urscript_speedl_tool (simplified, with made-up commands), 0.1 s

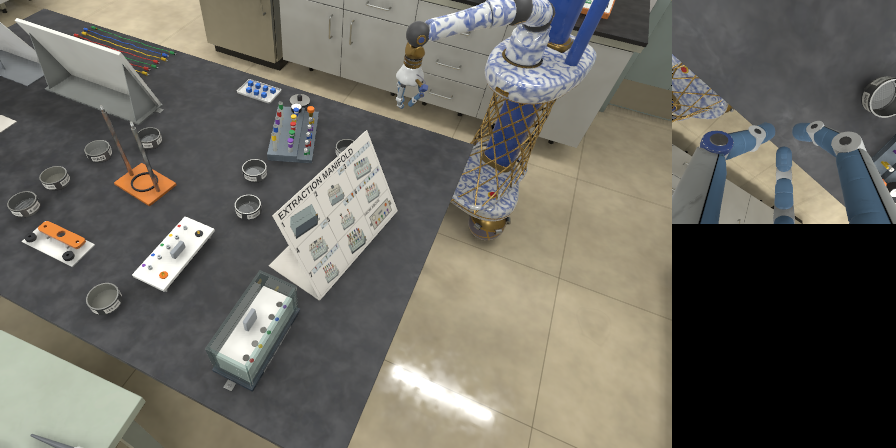R 277 952 1324, -1 100 0, -99 -1 12, 22, tips 0 -19 146, 16 10 146, -16 9 146. Base. Camera 1924, 3 78 63, 100 -4 0

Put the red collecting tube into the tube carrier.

speedl(in_tool([0.000, 0.000, 0.000, 0.00, 0.00, 0.00]), a=5)
rq_move(215)
set_thumb([0.000, 0.000, 0.000])
set_index([0.000, 0.000, 0.000])
set_middle([0.000, 0.000, 0.000])
set_base([-0.023, -0.042, -0.02])
